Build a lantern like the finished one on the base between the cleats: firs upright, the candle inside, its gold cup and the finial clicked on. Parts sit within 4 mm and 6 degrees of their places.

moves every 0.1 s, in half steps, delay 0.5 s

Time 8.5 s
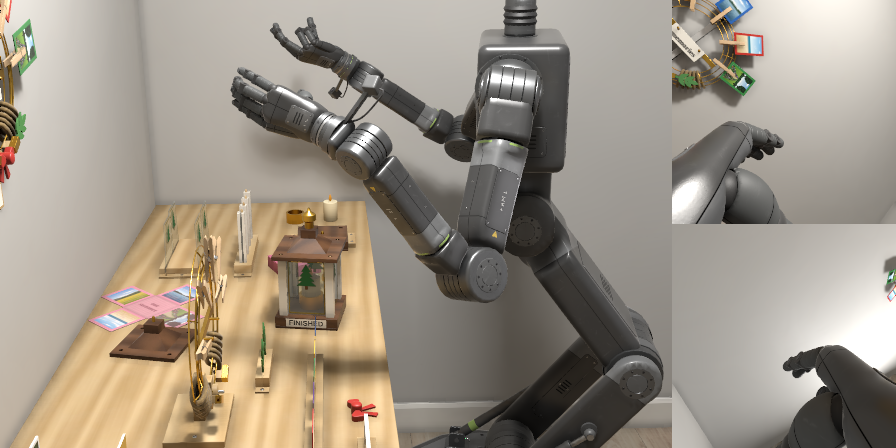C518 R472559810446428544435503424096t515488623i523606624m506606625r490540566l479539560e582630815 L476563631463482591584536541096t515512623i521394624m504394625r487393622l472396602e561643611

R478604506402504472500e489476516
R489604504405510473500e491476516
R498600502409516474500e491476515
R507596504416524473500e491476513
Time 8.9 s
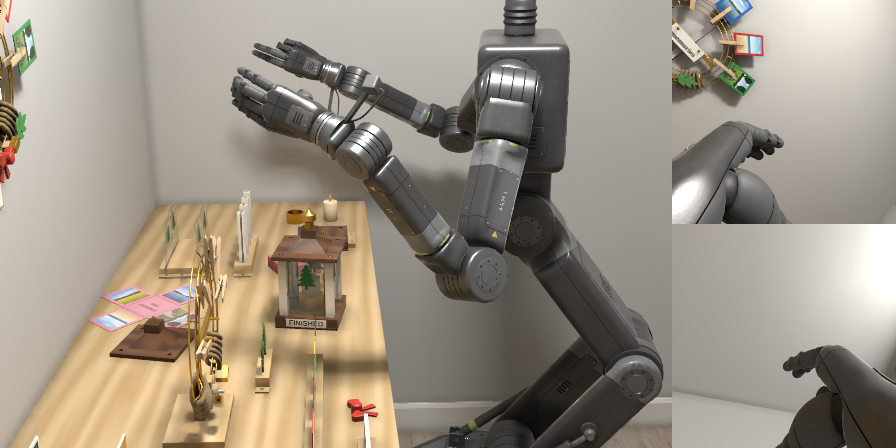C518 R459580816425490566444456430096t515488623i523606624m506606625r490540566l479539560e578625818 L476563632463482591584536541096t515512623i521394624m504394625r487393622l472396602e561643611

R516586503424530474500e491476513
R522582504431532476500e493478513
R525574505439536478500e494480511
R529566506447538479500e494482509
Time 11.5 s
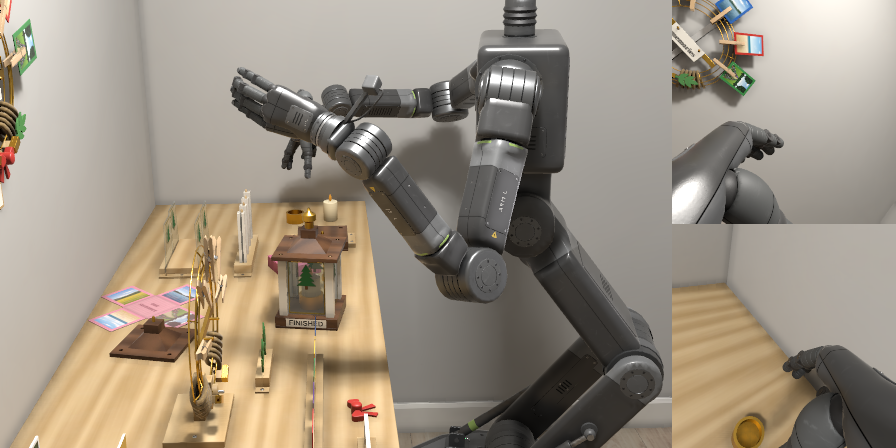C518 R473651819478597486448500585096t515489623i523604625m506605625r490540566l479539560e572609827 L476563632463482591584536541096t515512623i521394624m504394625r487393622l472396602e560643611

R500528500t500502499i500496500m500495500l500500501
R500528500502500502500i500495500
R502528500t500504500i500495500m500495500
R502526498t500507501i500498500
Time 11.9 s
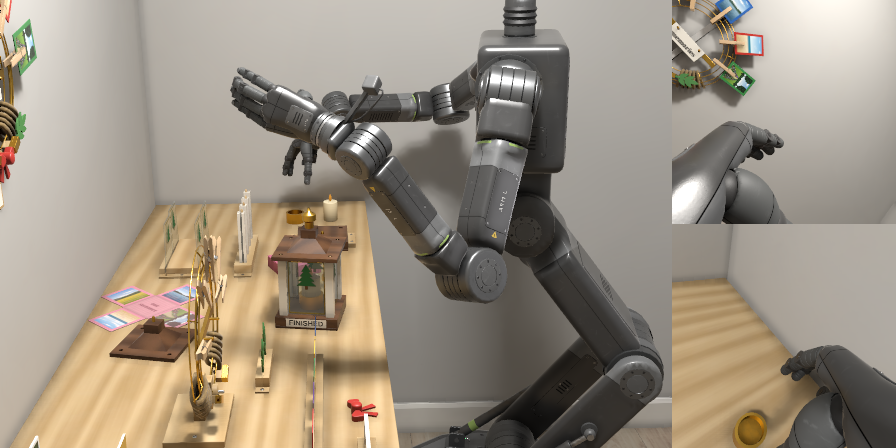C518 R473656819478597486448500585089t515495625i524599626m506601625r490540566l479539559e573611827 L476563632463482591584536541096t515512623i521394624m504394625r487393622l472396602e560643611

R500524500t501526500i499489501m500487500r500501498l500500498
R500522500t500502500i500497500m500497500r500500501l501500500
R500518500t500498500m500498500r500500501
R500514500t499491499i501501499m500501500l500500501
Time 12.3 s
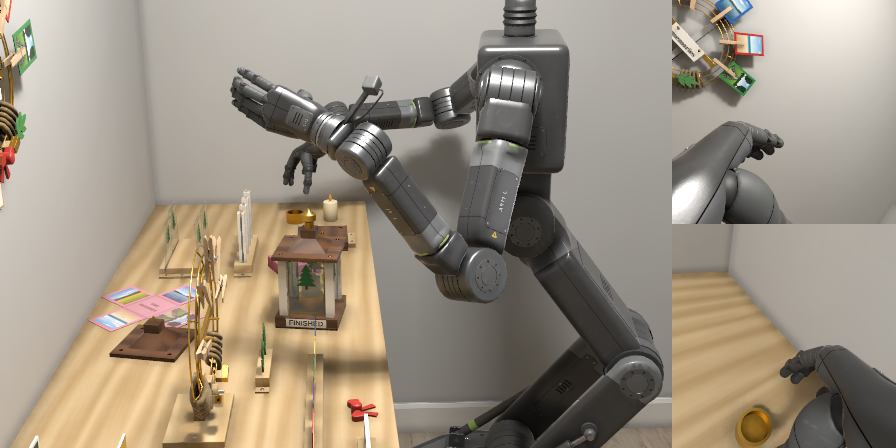C518 R473662819478597487448500585081t515499624i524594626m506596625r490540566l479539560e573613825 L476563632463482591584536541096t515512623i521394624m504394625r487393622l472396602e560643611

R500508500t500497499
Ri500499500
hold
hold
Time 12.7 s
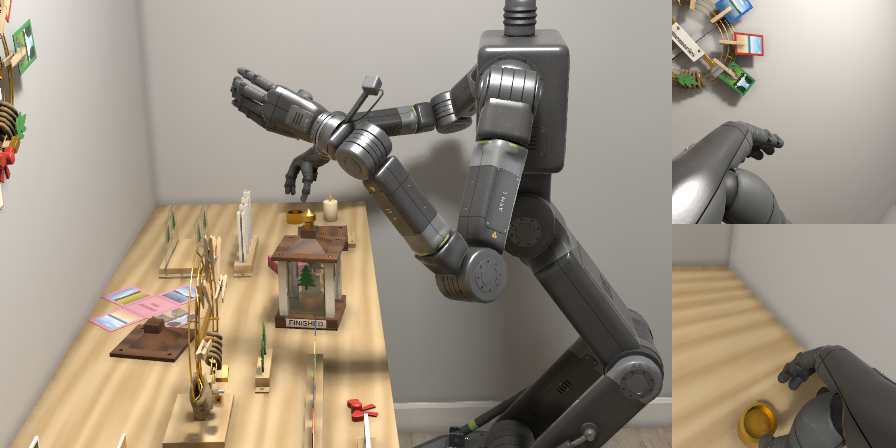C518 R473668819477597487448499585056t516515625i523586626m506587625r490540565l479539559e574616824 L476563632463482591584536541096t515512623i521394624m504394625r487393622l472396602e560643611

hold
hold
hold
R502498498
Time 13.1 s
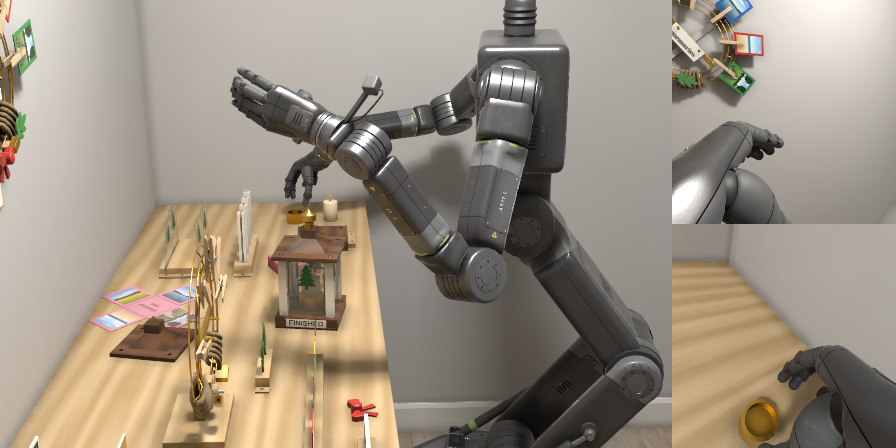C518 R473670819477597487448499585066t515506624i524587625m506588625r490540566l478539560e574616824 L476563632463482591584536541096t515512623i521394624m504394625r487393622l472396602e560643611

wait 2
R495508497
R491520494t500501500
R489530494t500506500i500497500m500497500r500500499l500500499
R491534494t500503500i500498500m500498500r500501500
R495530495498500500500t500504500m500498500e490506490
R498524500t500499500i500499500m500499500r500500501l501500500
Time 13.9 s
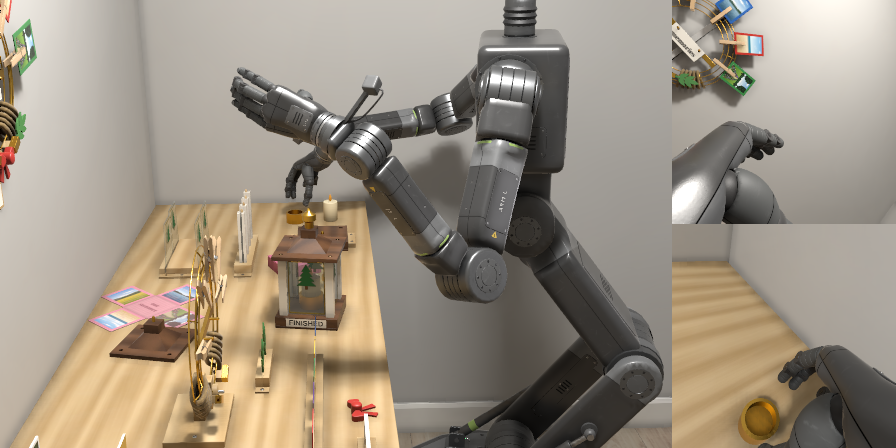C518 R473670819477597487448499585066t515506624i524587625m506588625r490540566l478539560e574616824 L476563632463482591584536541096t515512623i521394624m504394625r487393622l472396602e560643611

R500510500500500500500
R502504498t500499500
hold
Rt500503500i500497500m500497500
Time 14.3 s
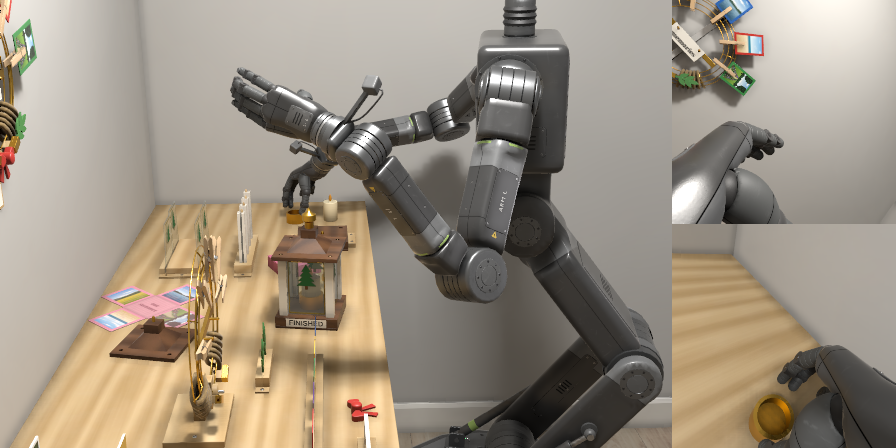C518 R471677817478597487448500585061t515510624i524585625m506586625r490540566l478539559e572619821 L476564632463482591584536541096t515512623i521394624m504394625r487393622l472396602e560643611

Rt500505500i500495500m500495500
Rt500505500i500495500m500495500
Rt500505500i500495500m500495500
Rt500504500i500495500m500495500
Rt500504500i500495500m500495500
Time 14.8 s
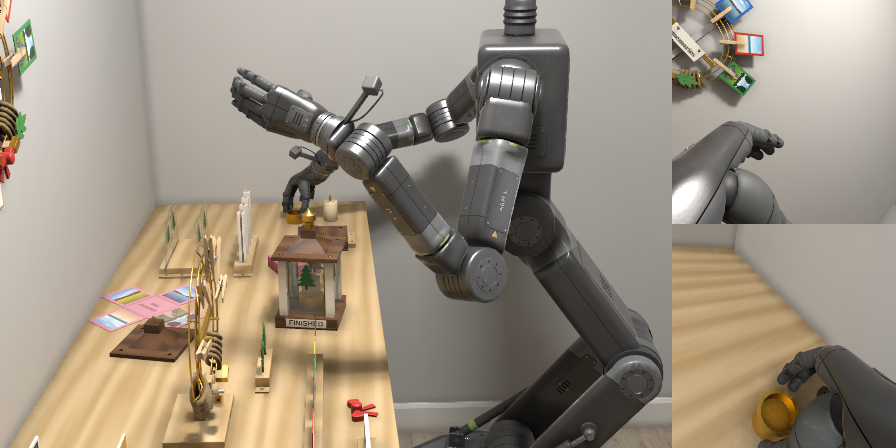C518 R471680817478597486448500585060t515509624i524584625m506585625r490540566l479539559e571620820 L476564632463482591584536541096t515512623i521394624m504394625r487393622l472396602e561643611

Rt500504500i500495500m500495500
Rt500499500i500499500m500495500
Rt500501500i500499500m500499500
Rt500508499i499496499m500497499r500500498l500500499
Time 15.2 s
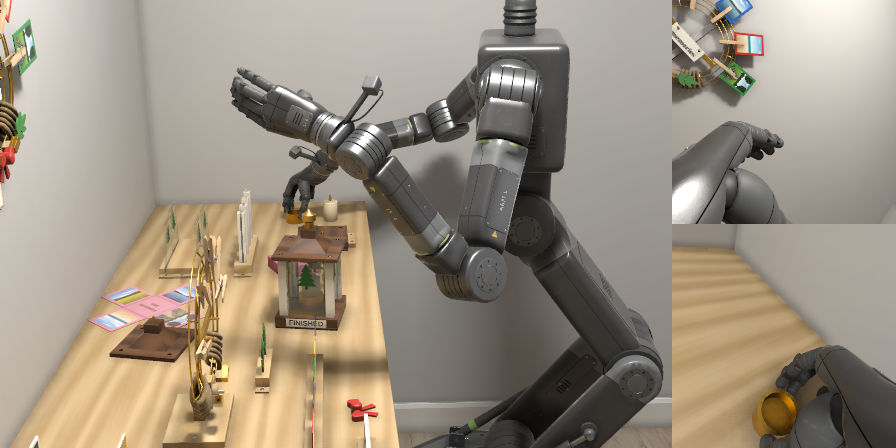C518 R471680817478597486448500585050t515514624i524579625m506579625r490540566l479539559e571620820 L476564632463482591584536541096t515512623i521394624m504394625r487393622l472396602e561643611

Rt501516498i499493499m500495498r500500497l500500497
Rt501519497i499491499m500493498r500500497
R500498500m500493498r500500497l501500497
R500492500t501518496i499490498m500491497r500500497
R500482500r500500497l501501498
R500468500r500500497l500500498
